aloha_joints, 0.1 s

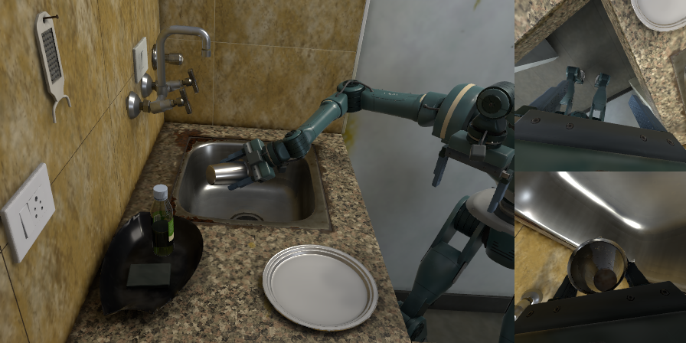R joints 30 83 -41 97 -156 56 37, 507 -621 891, 60 -60 -52, 25 77 -59, 67. L joints 113 4 -82 92 -66 98 -89, 347 -63 1059, 0 0 -100, 0 -100 0, 110. Torso joints 320. Camera 1224 161 1554, -62 -58 -52, -71 70 7
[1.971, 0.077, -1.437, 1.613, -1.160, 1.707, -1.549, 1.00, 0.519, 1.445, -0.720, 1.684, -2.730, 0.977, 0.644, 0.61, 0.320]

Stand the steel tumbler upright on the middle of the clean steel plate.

[1.972, 0.077, -1.437, 1.613, -1.159, 1.707, -1.549, 1.00, 0.567, 1.471, -0.757, 1.696, -2.686, 0.976, 0.138, 0.52, 0.320]
